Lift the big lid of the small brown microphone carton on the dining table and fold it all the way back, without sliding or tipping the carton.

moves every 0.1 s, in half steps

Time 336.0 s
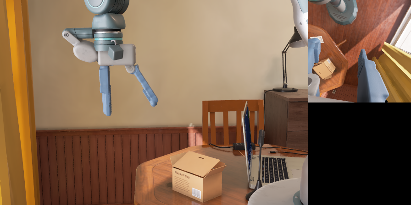C508 R473540459500600500400500498090e544430414

R501498498
R511502510500508500500
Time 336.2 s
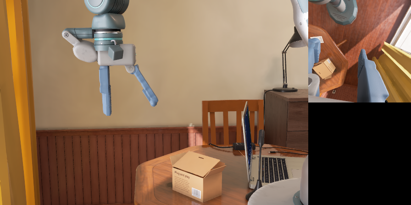C508 R473540459500600500400500498090e544430414

R522508530498520500500
R536516557496534499500
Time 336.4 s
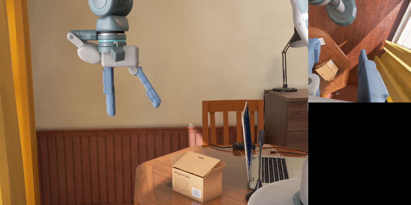C508 R476542463500600499400500507090e544430415

R546524577495544497500
R552528588495552497500
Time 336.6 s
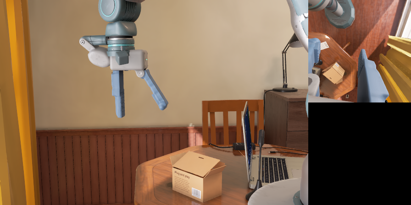C508 R479544470501600497402501519090e543431420

R554530588495554497500
R554528588496554499500
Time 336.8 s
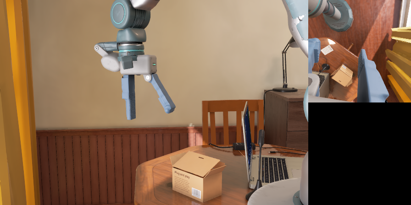C508 R486548481501600494409503542090e543433426

R554530588498554499500
R554530588497554497500
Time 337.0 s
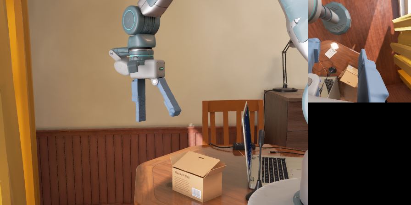C508 R492552491500600493419504559090e543436432

R554530588495554497500
R552530588495554497500
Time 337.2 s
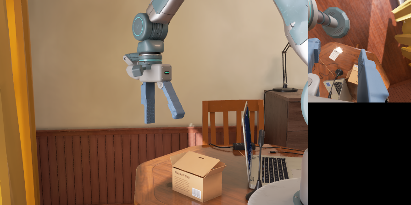C508 R497555500499600490433507574090e544439438

R554530588497554497500
R554530588497554497500
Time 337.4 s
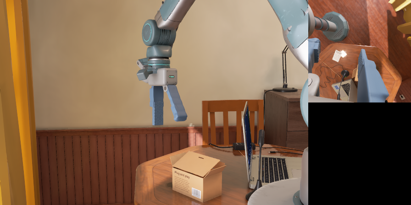C508 R501558507498599489444508583090e545442445

R552530588496552499500
R552532588496552499500
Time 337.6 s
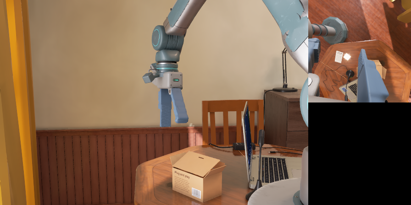C508 R508562519496599487465511593090e546447452

R552532588497554497500
R552532588497554497500
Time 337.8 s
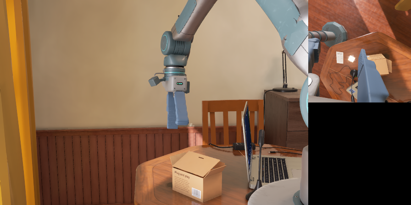C508 R513566528495599486484513598090e548452459

R552534588495554497500
R552536586496554499500
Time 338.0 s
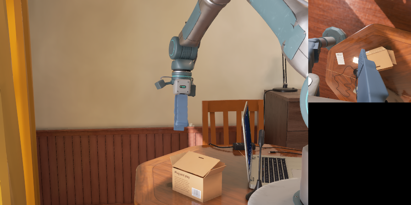C508 R519569537493599485504516599090e550458466

R552536586498554499500
R552536586497552497500
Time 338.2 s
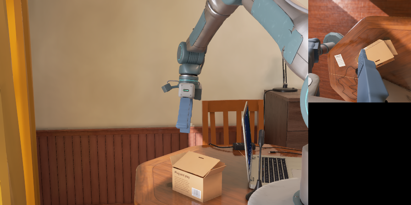C508 R524573546490598485523517596090e553464472

R552538586495552497500
R549542585495554497500
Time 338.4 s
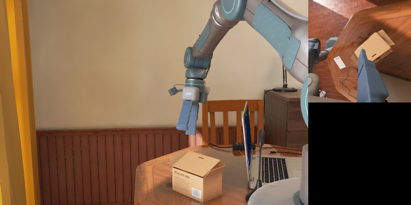C508 R528577553489598484536519591090e555473479

R549544585498554499500
R546546577498550499500
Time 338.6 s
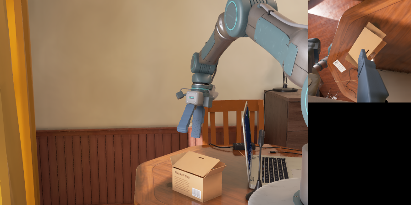C508 R534583564486598485557520579090e558483485

R539546567498546499500
R528542547498536499500
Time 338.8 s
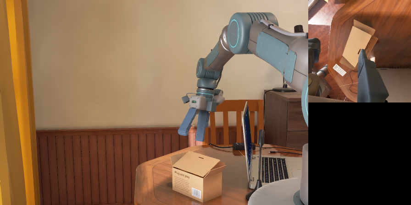C508 R538588571484598486569521569090e561493489

R517534527500526498500
R507520511502514500500
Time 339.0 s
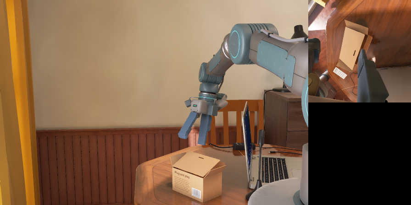C508 R539591573484598486574521564090e562500491

R502506501502506500500
hold
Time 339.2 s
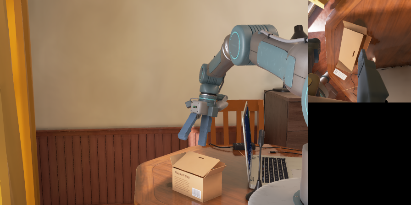C508 R540592574484598487576521562090e562501491

hold
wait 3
R501494494
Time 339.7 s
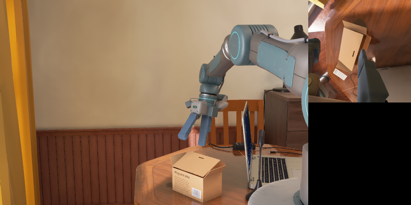C508 R540592574484598487576521562090e562501491

hold
hold
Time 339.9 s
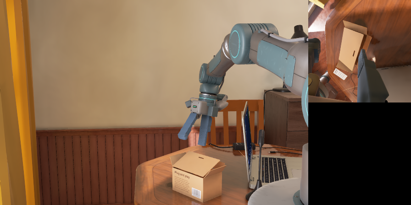C508 R540591574484598487576521562090e562500491

hold
R501518496
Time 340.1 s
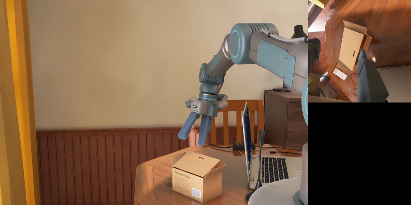C508 R540592574484598487576521562090e562500491

R502536493500502500500
R500546492
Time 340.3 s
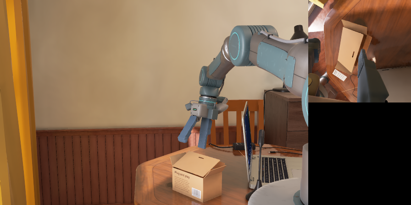C508 R540596573484598487576521562090e562502492

R496538493
R494534491500500500500
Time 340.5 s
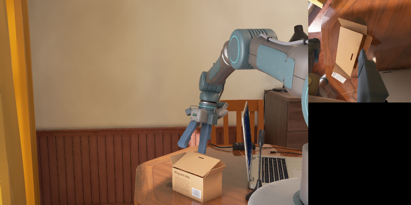C508 R539600573484598487576521561090e562504492

R496530491
R499520494
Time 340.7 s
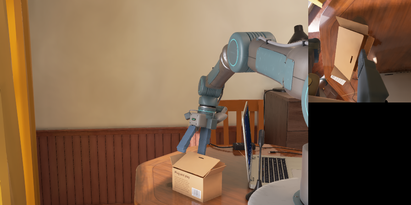C508 R539603572484598487576521561090e562506492

R499506494
R493484489
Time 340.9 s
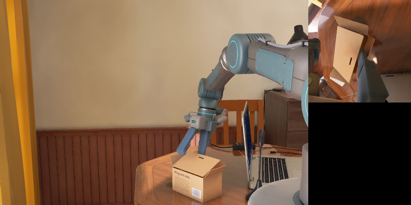C508 R538605572484598487576521561090e561506492

R486464483
R478448479
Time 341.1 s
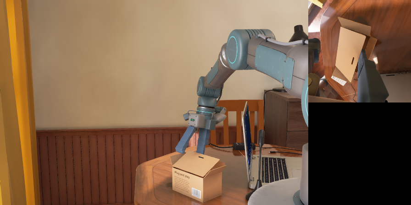C508 R537602571484598487576521561090e561502491

R473446474
R466450469
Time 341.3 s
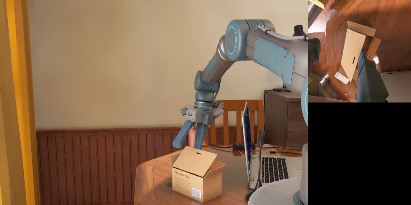C508 R534596569484598487576521561090e559496490

R460456464
R458466461
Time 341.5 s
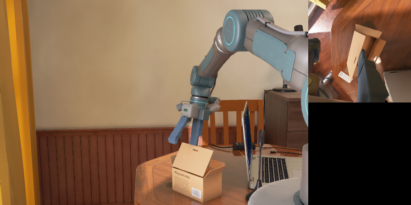C508 R530592565484598487576521561090e557490487

R457476459
R455488459
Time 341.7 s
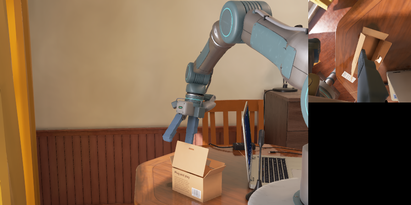C508 R525590561484598487576521561090e555486485

R458498463
R460510464500500500500
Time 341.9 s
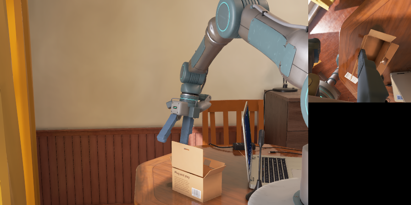C508 R520590558484598487576521561090e552483483

R465518467
R468524469501500498500
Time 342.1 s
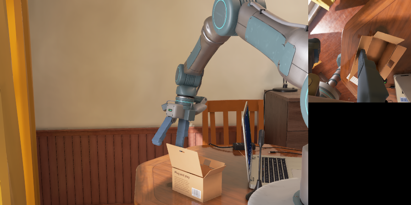C508 R516592554484598487576520561090e550482482

R471528472
R476534477
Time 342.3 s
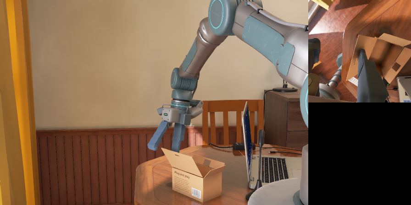C508 R513595552485598488576519562090e548482481

R481538482502500500500
R486540485
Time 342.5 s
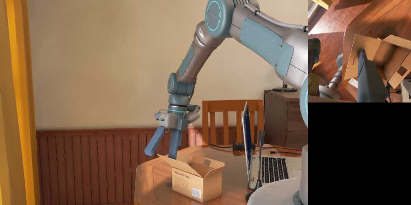C508 R511598550486598488577519562090e546483481

R488538486502500500500
R494534491
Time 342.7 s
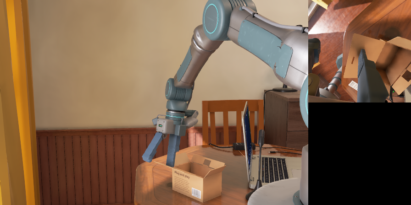C508 R509603549486598489577518562090e545485482

R499528494
R501518496500500500500
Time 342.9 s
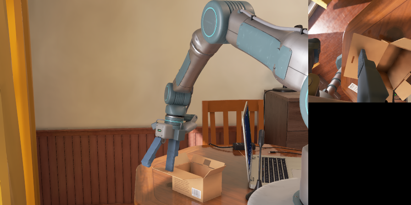C508 R509606548486598489577518562090e544487482

R501508498
R502502500
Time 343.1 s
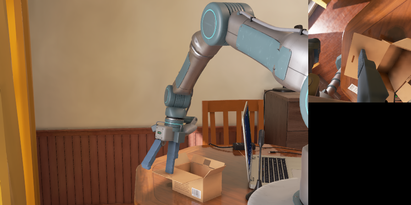C508 R509608548486598489577518562090e544488483

hold
hold
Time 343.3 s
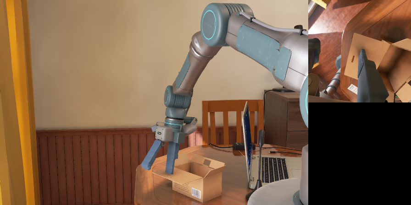C508 R509608548486598489577518562090e544488483

hold
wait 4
R504476499
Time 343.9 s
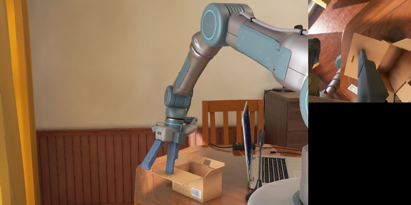C508 R509608548486598489577518562090e544488483

R506452501
R509428502
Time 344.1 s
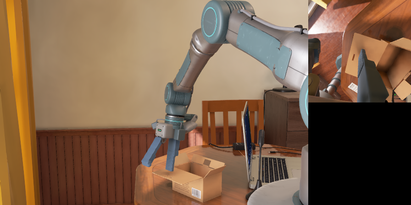C508 R509604549486598489577518562090e544485482

R509418502
R507418502
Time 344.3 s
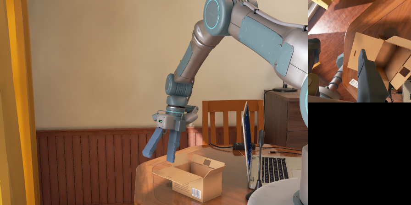C508 R510599549486598489577518562090e545481480

R506426501
R506442501
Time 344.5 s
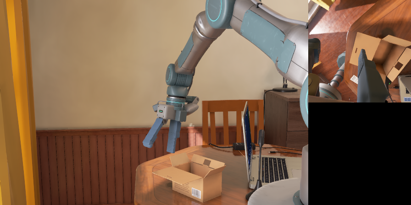C508 R510589549486598489577518562090e546477478

R504458501
R503478497
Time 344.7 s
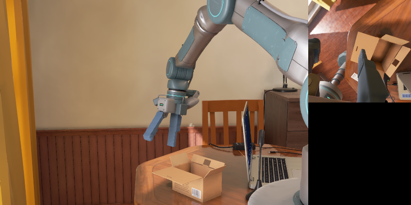C508 R511584550486598489577518562090e547475477

hold
hold
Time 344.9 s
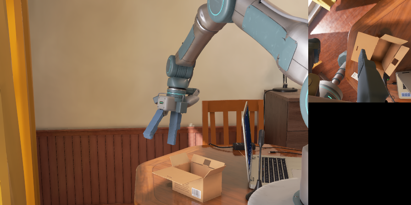C508 R511583550486598489577518562090e547474477

hold
hold
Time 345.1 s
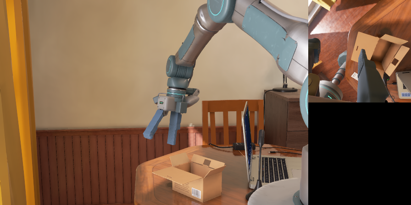C508 R511584550486598489577518562090e547474477

hold
hold
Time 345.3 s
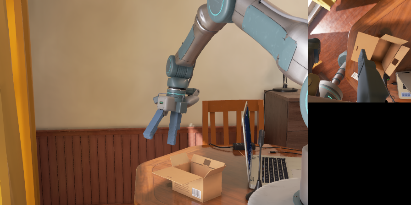C508 R511584550486598489577518562090e547474477

hold
hold
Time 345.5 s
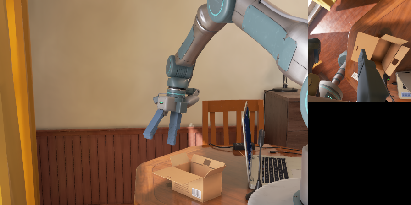C508 R511584550486598489577518562090e547474477

done
